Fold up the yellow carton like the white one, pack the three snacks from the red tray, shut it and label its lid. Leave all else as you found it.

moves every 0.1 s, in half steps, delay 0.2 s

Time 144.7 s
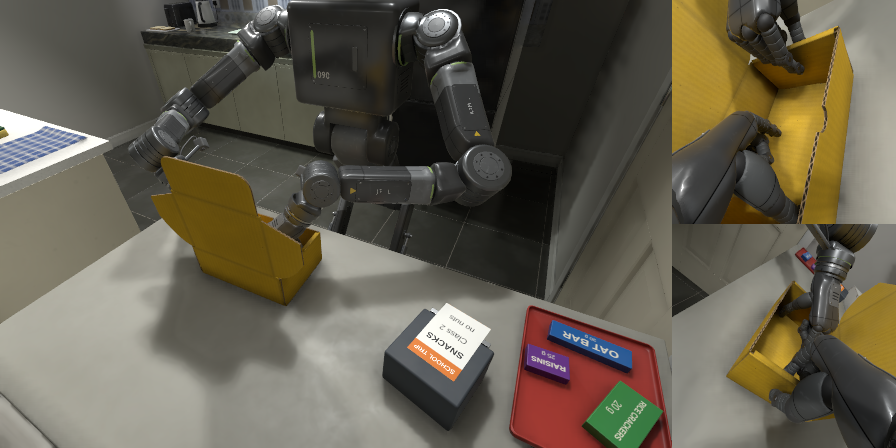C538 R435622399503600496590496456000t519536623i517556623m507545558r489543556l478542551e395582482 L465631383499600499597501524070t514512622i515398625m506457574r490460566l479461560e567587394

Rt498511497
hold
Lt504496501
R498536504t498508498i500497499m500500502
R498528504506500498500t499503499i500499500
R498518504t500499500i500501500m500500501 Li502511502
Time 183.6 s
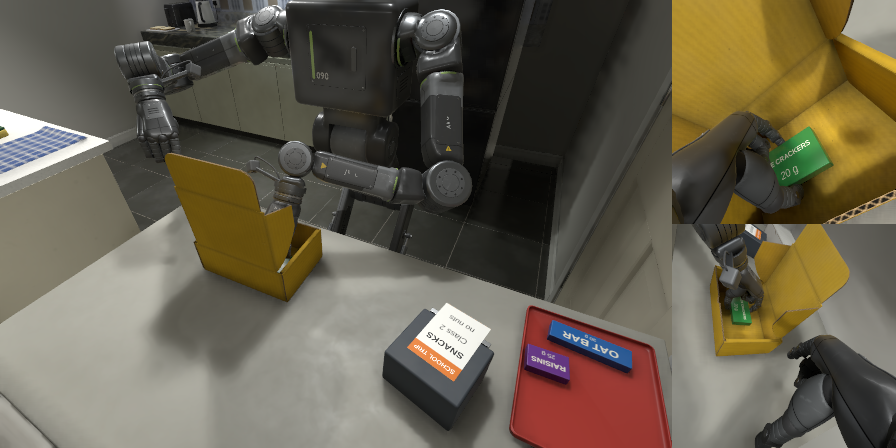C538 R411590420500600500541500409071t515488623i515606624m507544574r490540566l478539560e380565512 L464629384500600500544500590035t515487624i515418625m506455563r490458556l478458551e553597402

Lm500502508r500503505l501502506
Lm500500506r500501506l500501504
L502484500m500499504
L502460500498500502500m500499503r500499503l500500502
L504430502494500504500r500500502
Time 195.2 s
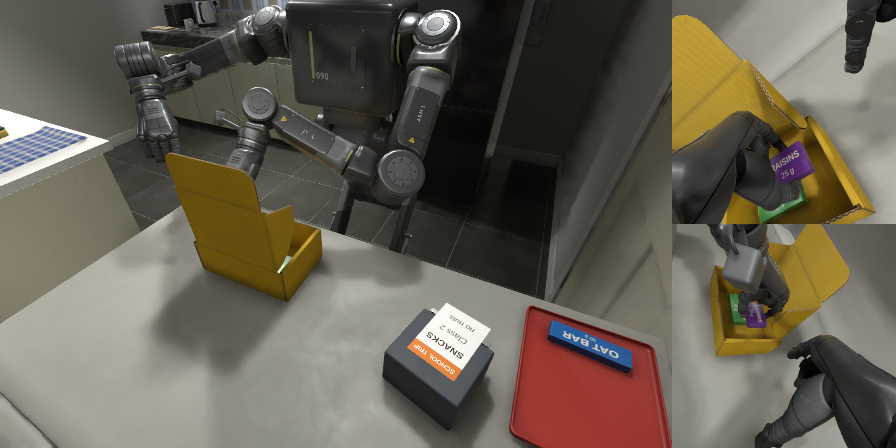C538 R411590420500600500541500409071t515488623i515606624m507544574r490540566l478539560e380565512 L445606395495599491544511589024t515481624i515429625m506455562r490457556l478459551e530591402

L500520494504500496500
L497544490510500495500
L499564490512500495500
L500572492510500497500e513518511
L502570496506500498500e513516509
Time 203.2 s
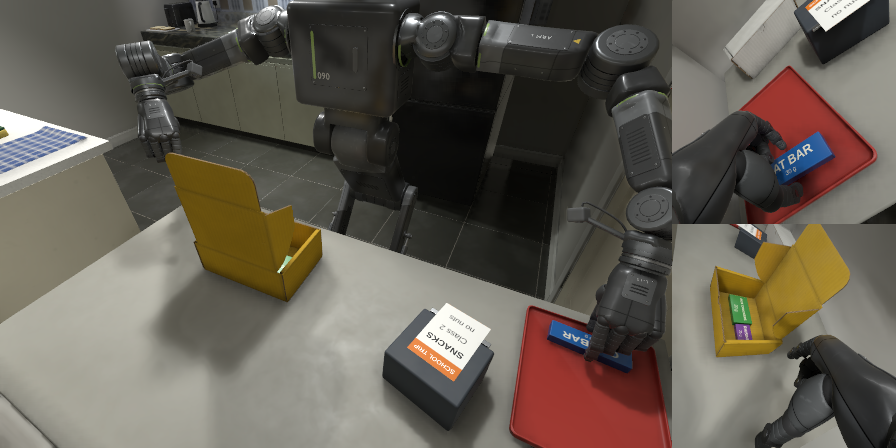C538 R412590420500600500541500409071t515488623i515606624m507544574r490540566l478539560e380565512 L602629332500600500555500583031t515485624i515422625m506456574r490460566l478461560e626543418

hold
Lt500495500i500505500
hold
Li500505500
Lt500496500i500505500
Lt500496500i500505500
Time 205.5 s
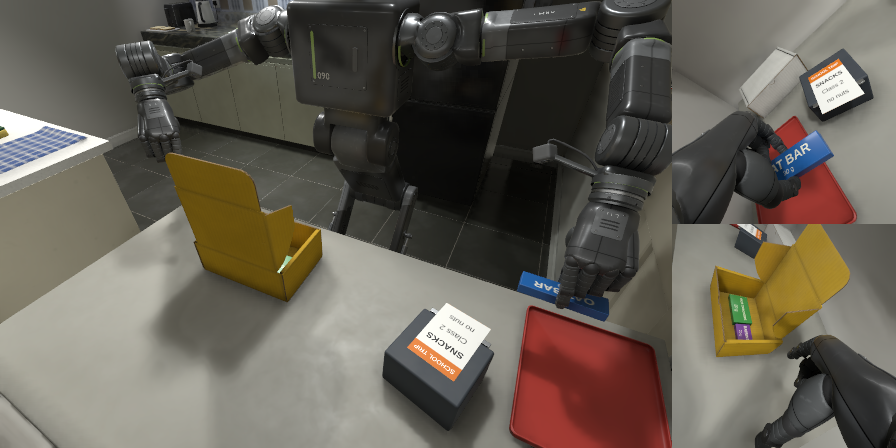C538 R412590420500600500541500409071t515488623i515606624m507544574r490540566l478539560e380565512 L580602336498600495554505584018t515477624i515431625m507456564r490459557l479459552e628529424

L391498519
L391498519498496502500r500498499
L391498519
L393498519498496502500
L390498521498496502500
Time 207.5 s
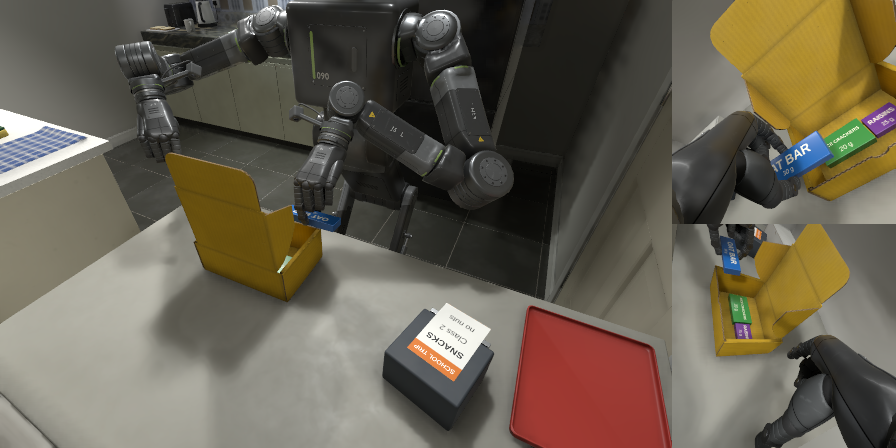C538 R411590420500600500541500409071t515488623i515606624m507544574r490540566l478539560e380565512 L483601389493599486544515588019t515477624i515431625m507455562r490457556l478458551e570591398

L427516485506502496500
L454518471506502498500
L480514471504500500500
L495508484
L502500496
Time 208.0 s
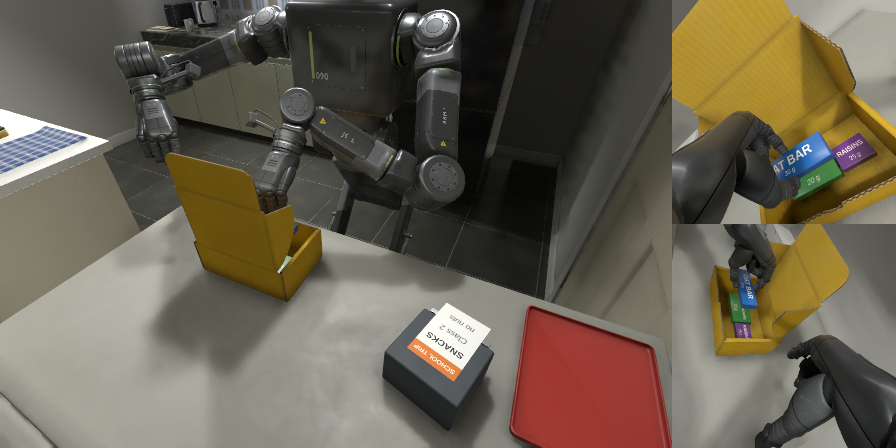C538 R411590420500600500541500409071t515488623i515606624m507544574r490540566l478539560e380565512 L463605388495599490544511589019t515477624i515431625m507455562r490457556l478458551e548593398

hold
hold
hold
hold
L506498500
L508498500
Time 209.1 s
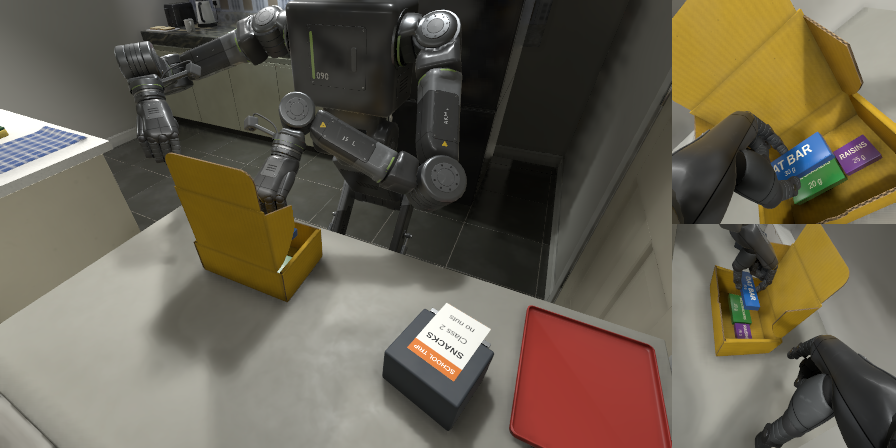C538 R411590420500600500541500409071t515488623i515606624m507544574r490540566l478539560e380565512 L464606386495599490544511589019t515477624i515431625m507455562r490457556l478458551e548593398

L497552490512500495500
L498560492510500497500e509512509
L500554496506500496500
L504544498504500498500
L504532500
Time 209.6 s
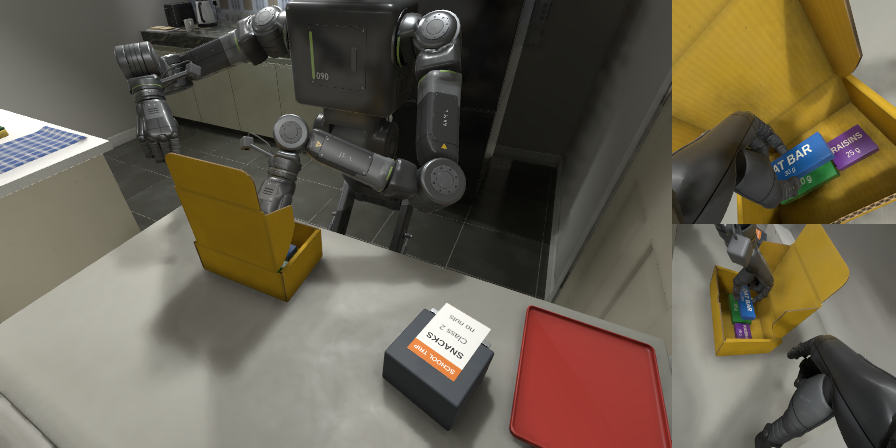C538 R411590420500600500541500409071t515488623i515606624m507544574r490540566l478539560e380565512 L462618384500600499544501590019t515477624i515431625m507455562r490457556l478458551e549595400

L504524500
hold
L502504502
hold
L502502500
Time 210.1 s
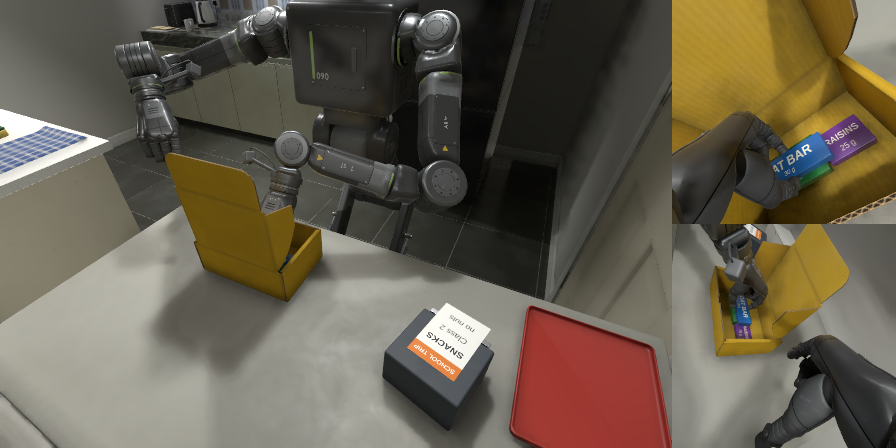C538 R411590421500600500541500409071t515488623i515606624m507544574r490540566l478539560e380565512 L463624384500600500544500590019t515477624i515432625m507455562r490457556l478458551e551597402

Lt500492499i502508499
Lt500497500i501503500
Lt500501500i500499500
Lt500501500i499499500
Lt500502500i499498500
Lt500502500i500498500
Lt500504500i500496500
Li500496500m500500501r500501501l500500501
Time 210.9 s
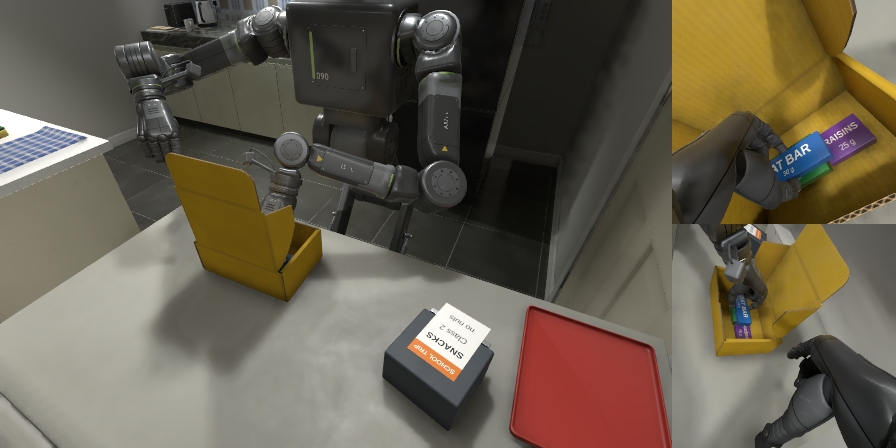C538 R411590420500600500541500409071t515488623i515606624m507544574r490540566l478539560e380565512 L462625384500600500544500590022t514480624i514429625m507455562r490457556l478458551e550597402

Li500497500m500501506r500502504
Lt501501500i501498500r500501503l501502505
L504494500t501500500m500500506r500502506l500501503
L504472502498500502500m500500506r500500504l501502505
L504446504494500504500m500500505r500500504l501501504
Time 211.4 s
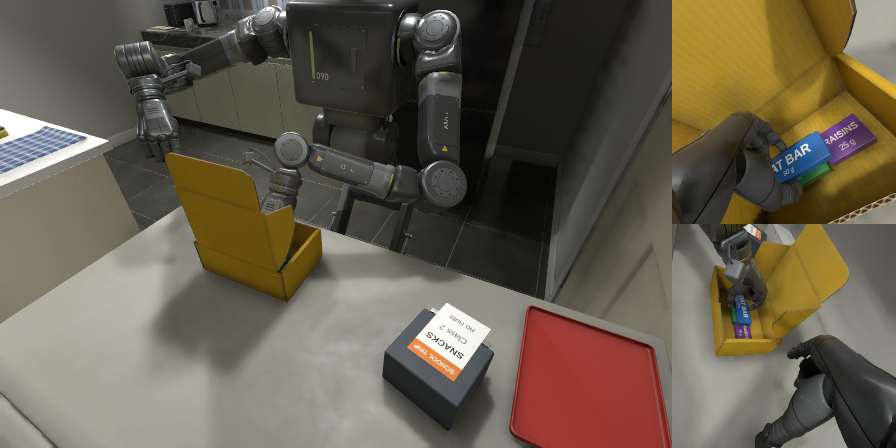C538 R411590420500600500541500409071t515488623i515606624m507544574r490540566l478539560e380565512 L463625384500600500544500590028t514483624i515425625m507456568r490458559l478460554e551597402

L505422510490500505500m500500504r500500502l501501504
L513408523486500507500r500500502l500500502e489476481
L525412544483506509500r500500502
L536424562481512509500r500500502
L536438560481520511500r500501501
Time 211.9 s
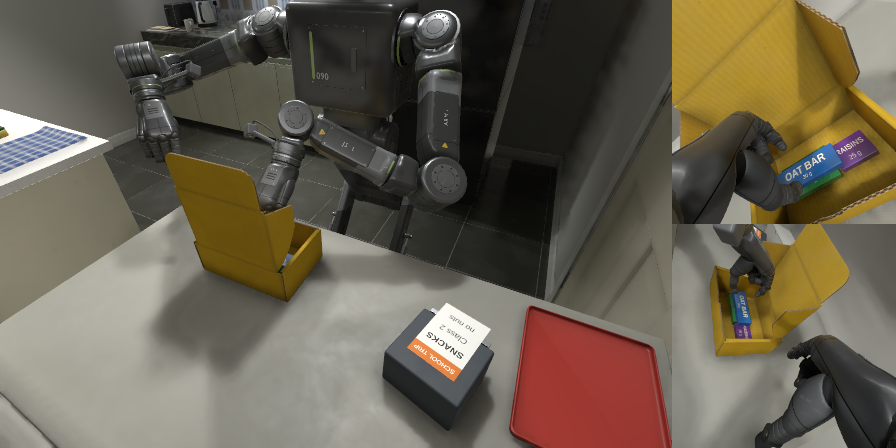C538 R411590420500600500541500409071t515488623i515606624m507544574r490540566l478539560e380565512 L464607387495599491544510589028t515483624i515424625m507456574r490459564l479461559e549594399

L531444548483526511500
L526452536485528509500
L520462525487526509500
L511478515492516505500
L506492506498506502500
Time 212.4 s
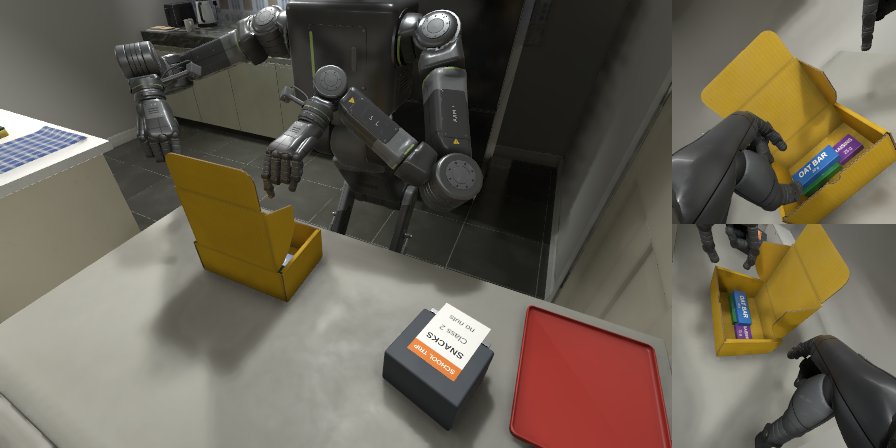C538 R411590420500600500541500409071t515488623i515606624m507544574r490540566l478539560e380565512 L471592400482596478560528575028t515483624i515424625m507456574r490460566l479461559e555591396

hold
hold
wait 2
B496500501
B484499505
B469497509
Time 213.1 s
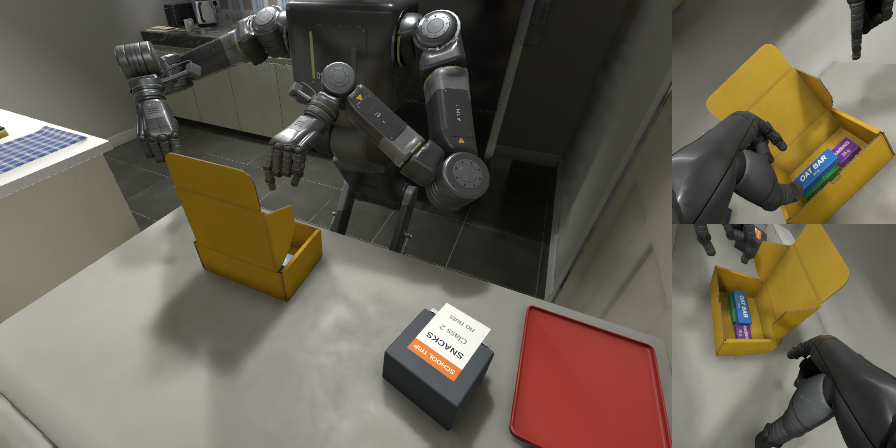C538 R411590420500600500541500409071t515488623i515606624m507544574r490540566l478539560e380565512 L472591401480595477563531572028t515483624i515424625m507456574r490460566l479461559e558590396

B458496512
B455496513
L504496504 B463496511
B478498506
hold
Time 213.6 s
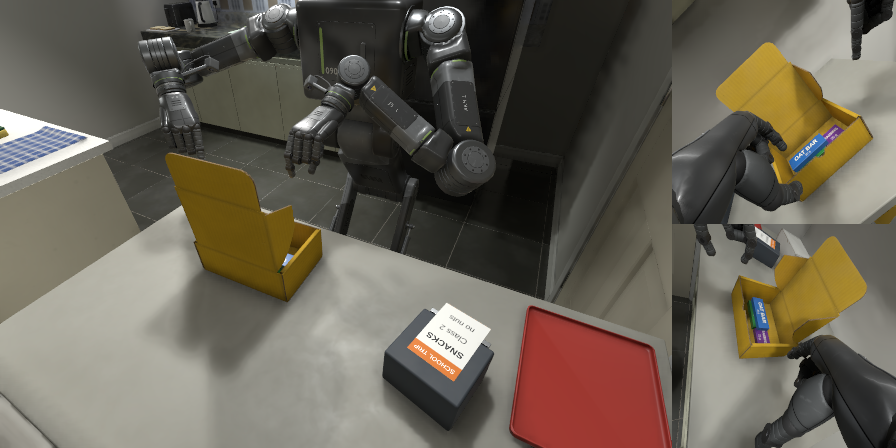C538 R421589434500600500544500410071t515488623i515606624m507544574r490540566l478539560e386565524 L482590416480595476560531574028t515483624i515424625m507456574r490460566l479461559e567591413

hold
hold
hold
hold
hold
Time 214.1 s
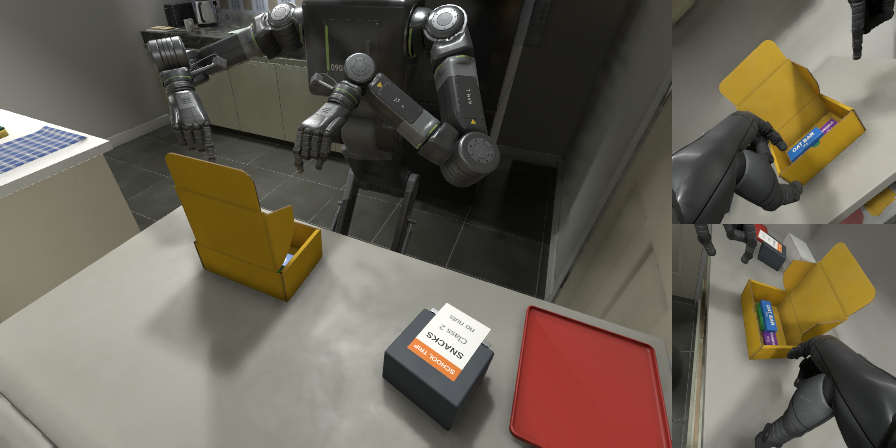C538 R423590435500600501545500411071t515488623i515606624m507544574r490540566l478539560e388565526 L484591418481595476559530575028t515483624i515424625m507456574r490460566l479461559e571590418

hold
hold
hold
hold
R495496489500508500500 L492486485493504507500t500502500i500497500
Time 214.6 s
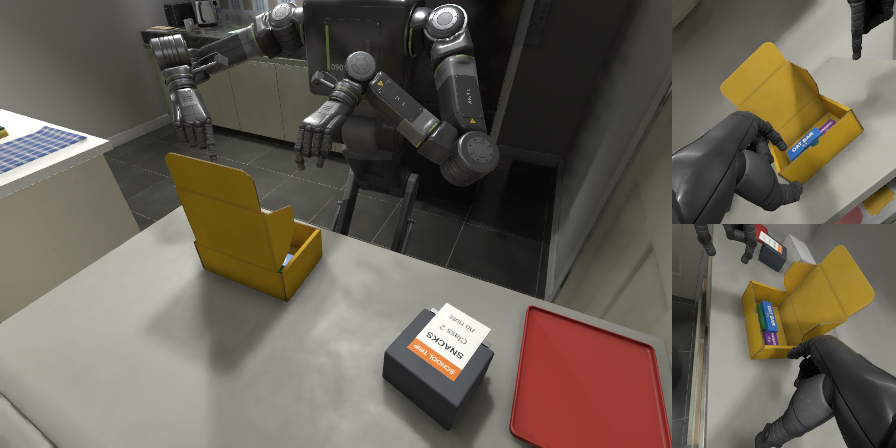C538 R423590437500600500545500411071t515488623i515606624m507544574r490540566l478539560e388565527 L485590420481595476559531574028t515483624i515424625m507456574r490460566l479461559e571590419

R488492477500514500500 L481474470486506515500t500508500i500492500
R485490466500520500500 L474466457480508520500t500513500i500487500
R484490462500522500500 L469464452478510522500t500517500i500484500
R480488460500524500500 L467462448475512524500t500518500i500484500
R480484458500524502500 L467460448475512526500t500517498i500484498
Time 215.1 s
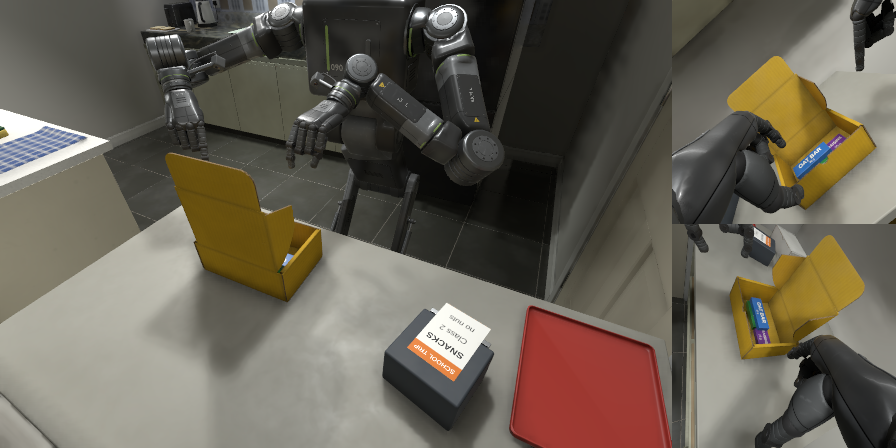C538 R421589432500600500536500407071t515488623i515606624m507544574r490540566l478539560e388565524 L480586414472591469559542569038t515490624i515416625m507456574r490460566l479461559e573589418

R481480454500524502500 L467460448477512526500i500489498e524490497
R483476450500524500500 L467460448477512526500e516490498
R487470448500522500500 L466460444477510524500e510496499
R492464445500518502500 L464460440477510524500e500498500
R496458447498514502500 L461462433482508518500e487494493
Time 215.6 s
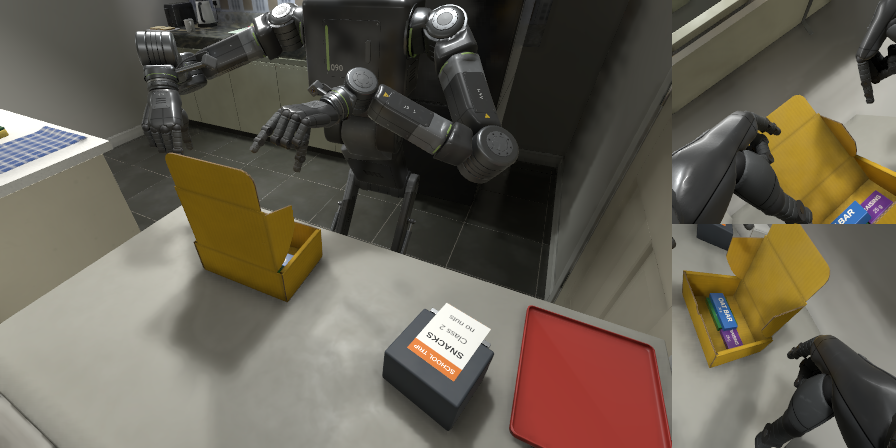C538 R415585420500600501515501401071t515488623i515606624m507544574r490540566l478539560e390565513 L470575399450574455554567551071t515511623i515394624m507456574r490460566l479461559e579587417

R501456452498510500500 L460466425487506513500e475486485
R504458460 L460476423e470482483
R508462467 L464490426498502504500e467482484
R508470477 L474508445e475494493
R508476483 L485520466e484504502
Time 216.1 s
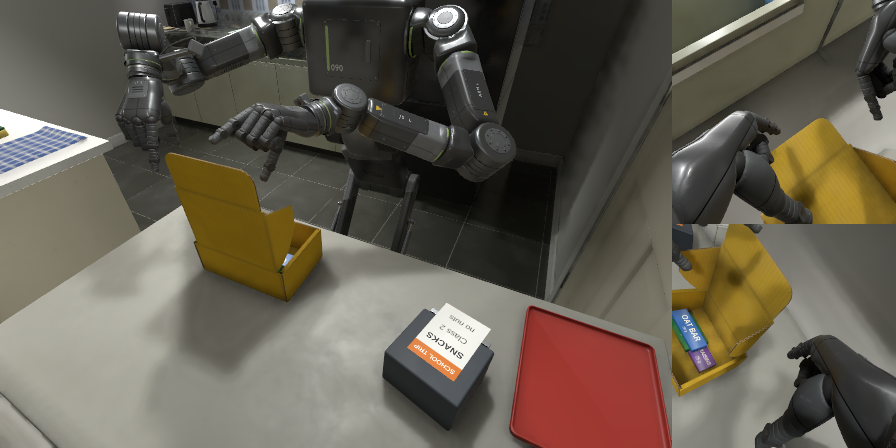C538 R414575406500600500503500400071t515488623i515606624m507544574r490540566l478539560e393560498 L458567380438560449546580537072t515512623i515394624m507456574r490460566l479461559e575584414

R505484492 L493514487e492506503
hold
L502500502
hold
L502498500
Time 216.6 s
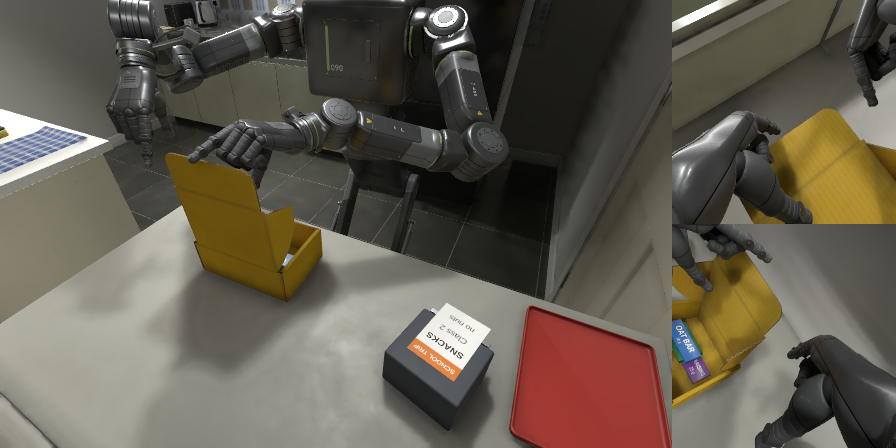C538 R415570402500600500504500400071t515488623i515606624m507544574r490540566l478539560e395557493 L454569371437559450546581537072t515512623i515394624m507456574r490460566l479461559e571583413

hold
hold
R504498500
hold
hold
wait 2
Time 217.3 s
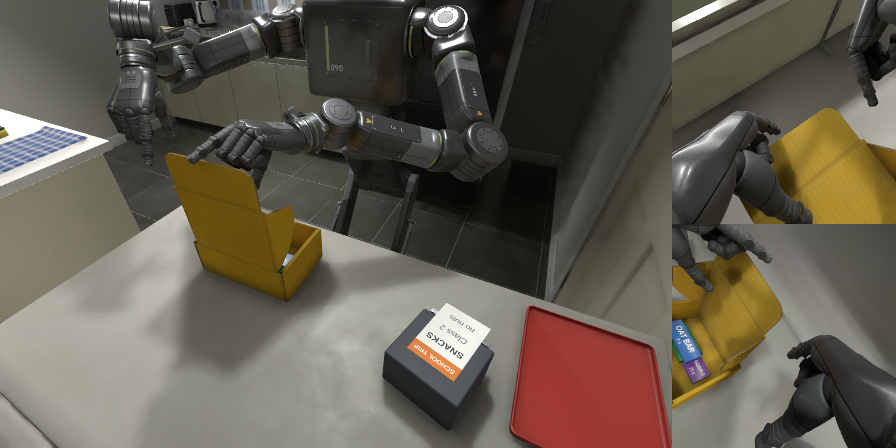C538 R415570402500600500504500400071t515488623i515606624m507544574r490540566l478539560e395557493 L454569371437559449546581537072t515512623i515394624m507456574r490460566l479461559e571583413

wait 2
L506510515
L513520530
L515516532
L515506530
L517508530
L517514534i500502501
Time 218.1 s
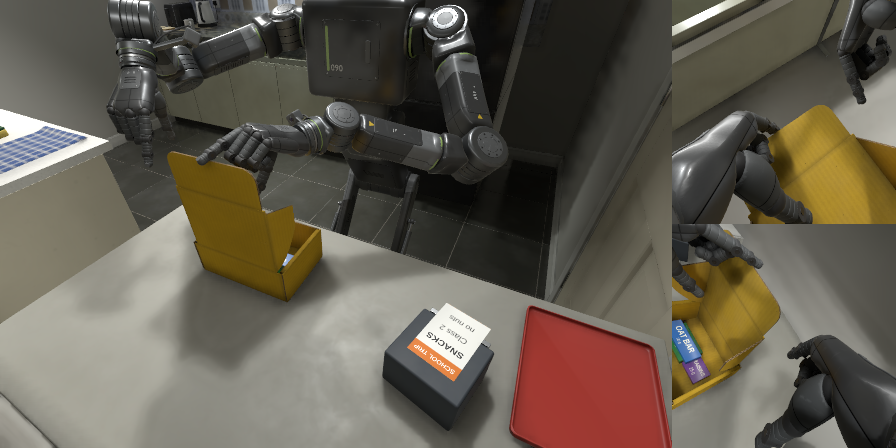C538 R415570402500600500504500400071t515488623i515606624m507544574r490540566l478539560e395557493 L456572375437559449546581537072t515512623i515393623m507456574r490460566l479461559e573587416

L517520534i500504502
L517526534i500506502
L517536532i501509504e518520520
R504498498 L513546526i501513505e518522522
R522498486 L512554521i501516506e515526526
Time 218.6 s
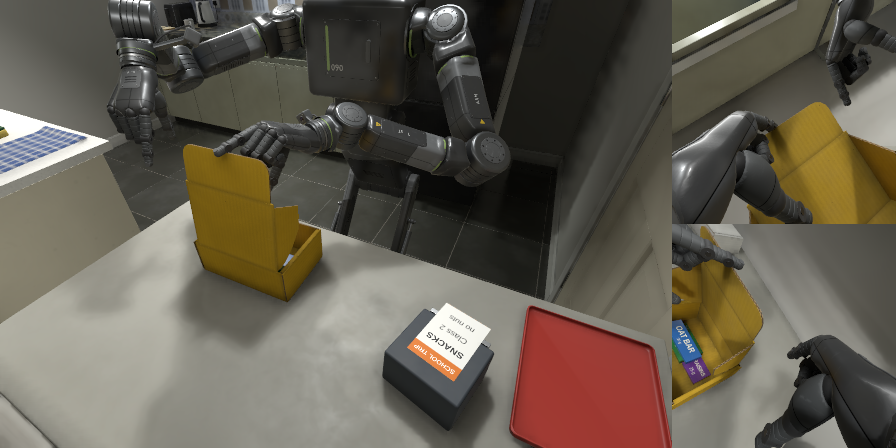C538 R415570402500600500504500400071t515488623i515606624m507544574r490540566l478539560e395557493 L460575384436558449545582536076t515512623i515386620m507456574r490460566l479461559e577592420

R543500470 L508564517505500494500i500521508e513526526
R565502455 L507566511511500487500i500526510e511508511
R580504444 L507554507516498482500i500522507e509488493
R591502441 L506540503516498478500e504476480
R590504445 L504536498516500480500
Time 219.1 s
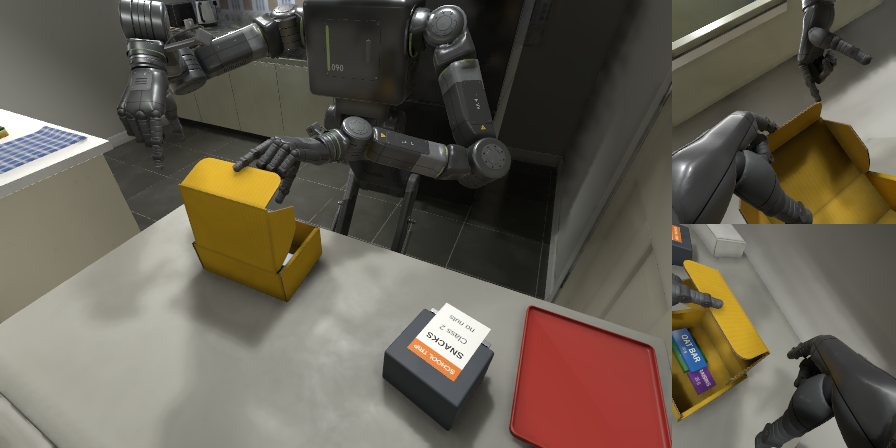C538 R423570397500600500504500400071t515488623i515606624m507544574r490540566l478539560e399557487 L463586391437560450547580537071t515512623i515395624m507456574r490460566l479461559e581597426

R577520458 L504524498511500487500i500507501
R559538470 Li500505501
R538546484 Li499503500
R521542492 Li499501500
R508526499
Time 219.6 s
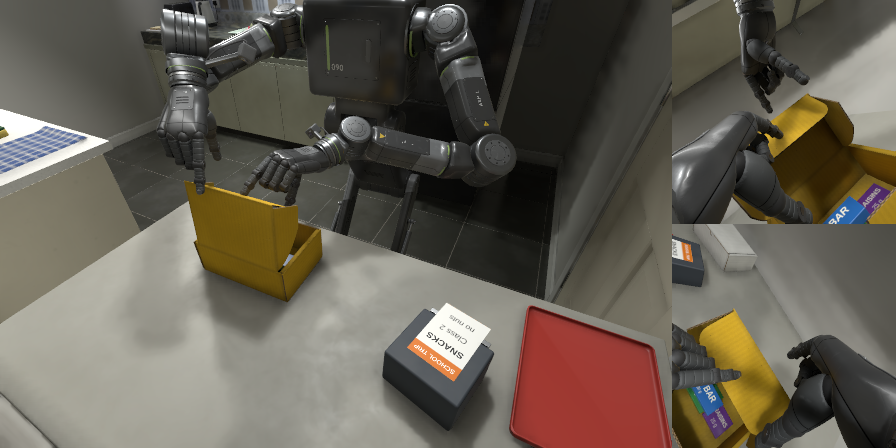C538 R444575384500600500504500400071t515488623i515606624m507544574r490540566l478539560e411558473 L464594391445571456556570545068t515512623i516402626m507456574r490460566l479461559e582593423

hold
Li499504501
hold
hold
Li499505501
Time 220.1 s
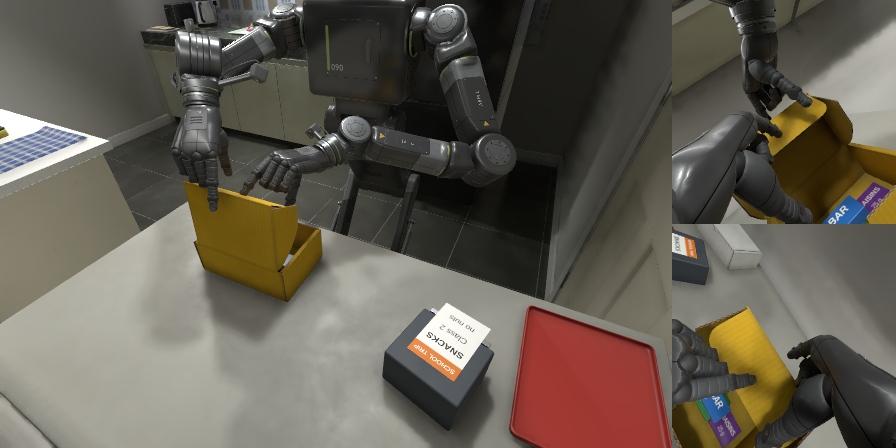C538 R447581382500600500504500400071t515488623i515606624m507544574r490540566l478539560e413561473 L464594391446572456556570545069t515512623i515400625m507456574r490460566l479461559e582593423

Li500505501
Li500506501
L500500500
hold
Li499506501
hold
Li499507501
Li500507502
hold
R505498513 L503502506505500494500i500507502
R520500540498500500500 L514506524512500485500
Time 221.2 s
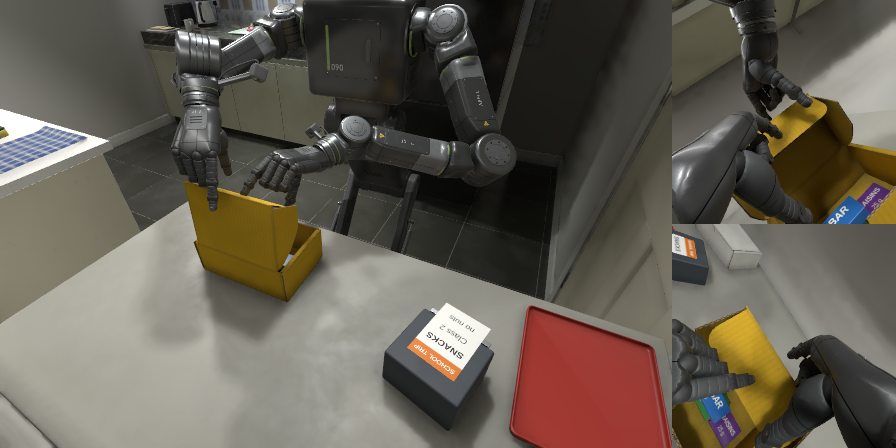C538 R447581383500600500504500400071t515488623i515606624m507544574r490540566l478539560e413561473 L464593391446572456556570545068t515512623i515402625m507456574r490460566l479461559e582593423

R530504561496502502500 L522512541518500478500i500506501
R529510563494500501500 L523516547519500476500i500503500
R524516557494500499500 L521520545518500478500i500501500
R523524551494500497500e480524532 L520526540516500478500i500499499
R523530547494500499500 L516528536516500480500i500498500
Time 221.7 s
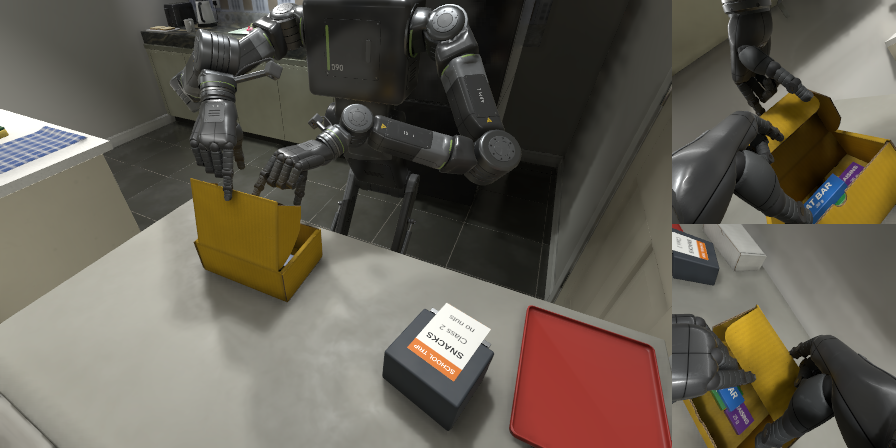C538 R452582392499600497503497400072t515488623i515606623m507544574r490540566l478539560e409565478 L468596398455582464564557552066t515512623i515406627m507456574r490460566l479461559e582590420

R521534545496500500500 L515530532516500482500e493492491
R518538540496500500500i501497501 L513532526514500483500i500498500
R516542536496498500500 L510536519512500485500i500498499
R515542532496498500500 L506538517509500487500i499497499
R511540525496500500500i501496502 L505536513507500491500i499495499
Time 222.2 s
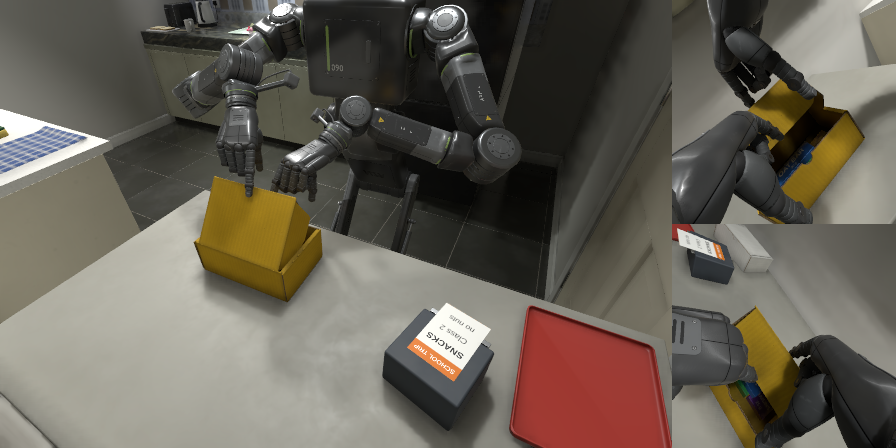C538 R457590404500600491503491400072t515488623i515608623m507544574r490540566l478539560e405572486 L474605407471593477572537558067t515512623i516405627m507456574r490460566l479461559e581589419

R510538519 L505532511505500492500
R506534515498500500500 L505524511505500494500i500496498
R505526511i500497501 L505516509i500496498
R501516506 Li500494498
hold
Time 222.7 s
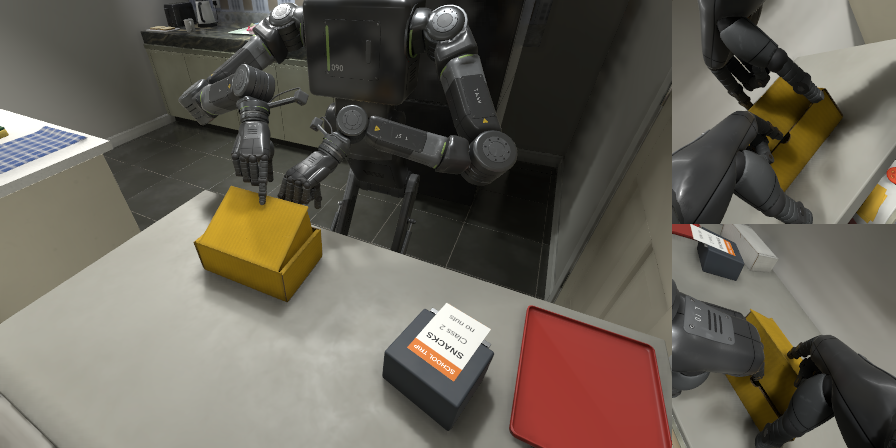C538 R460600410501599486503486401071t515488623i516605624m507544574r490540566l478539560e405579493 L475614411479596483575527560067t515512623i515404626m507456574r490460566l479461559e581591420

L500498500
Li500497499
Li500498499
hold
Li499499500
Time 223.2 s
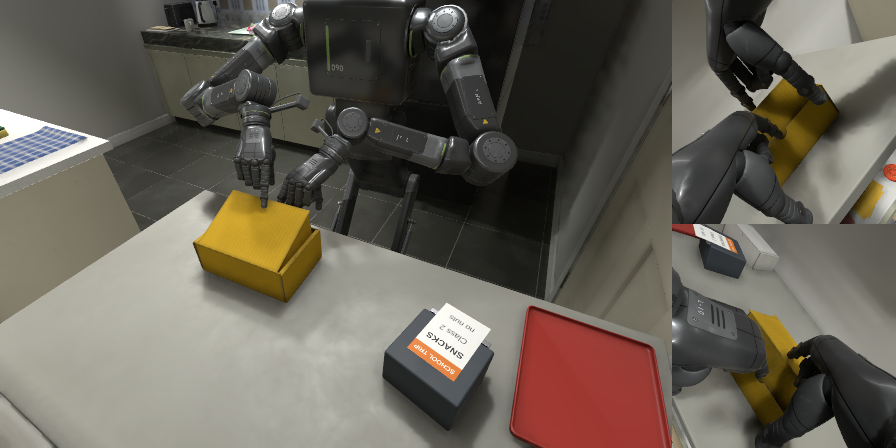C538 R460602411501599486503486401071t515488623i516605624m507544574r490540566l478539560e405581494 L476615412479596484575526560069t515512623i516401625m507456574r490460566l479461559e581591421

L504498502i499500500
Ri499498500 L521494512
R502502502 L540486516i500501500
R506516505498500502500 L558474502500498500500i500495499
R507530509496500502500i500497501 L565464477500496502500i500493499e567460495
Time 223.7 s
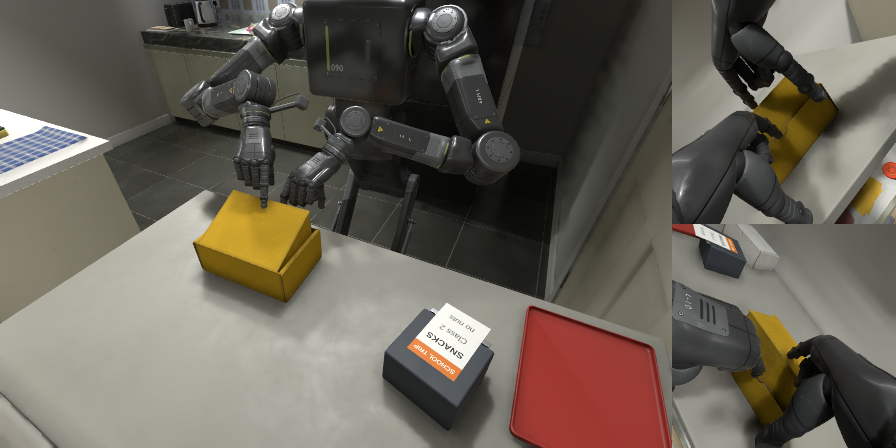C538 R460602410501599487503487401071t515488623i515605624m507544574r490540566l478539560e405581494 L479615413479596483575526560068t515512623i515401625m507456574r490460566l479461559e583591421

R505538511496500500500i500496501 L561458452498496502500
R503536508496500500500i501495502 L555454433496496502500
R501532506i501494502 L552454427498496504500
R501526506i501493502 L552454427498496504500
R502520504 L552454429498494504500
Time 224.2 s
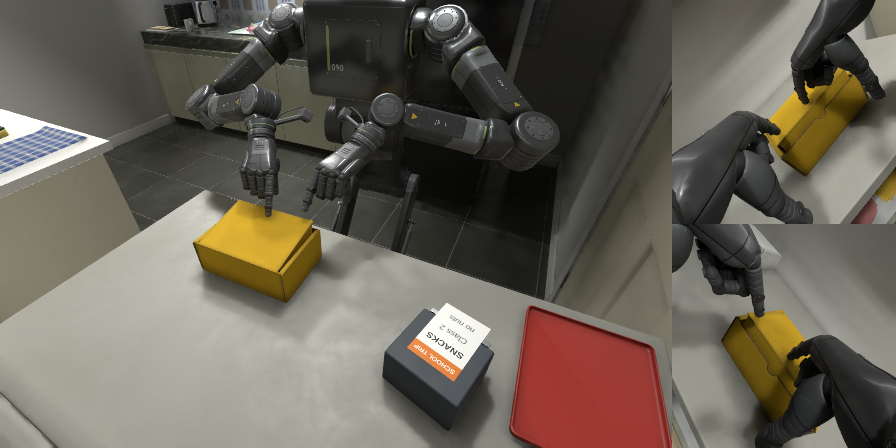C538 R462610412500599483503483401070t515488623i515603624m507544574r490540566l478539560e405585498 L494605402478596481573529562072t515512623i515395624m507456574r490460566l479461559e599581420

R502514504i500494501 L550454431496494504500
R500512504500500500500 L547456433496496504500
R500510502i500495501 L545460440498496504500
R498508502i501496501 L535468453498496502500
R498508502i501495501 L524476466e518474504
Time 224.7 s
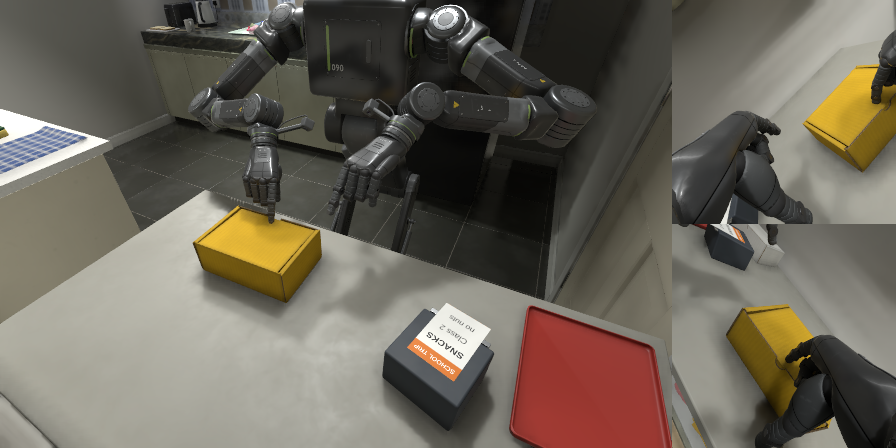C538 R462615412500598483503483402068t515488623i515598625m507544574r490540566l478539560e406587500 L508594383476594478569533564072t515512623i515395624m507456574r490460566l479461559e612569422

R498498502 L510488483
R498484502i501494502 L503496494
R498462502
R490444501i500500501e484470484
R468436501502496500500i499509498
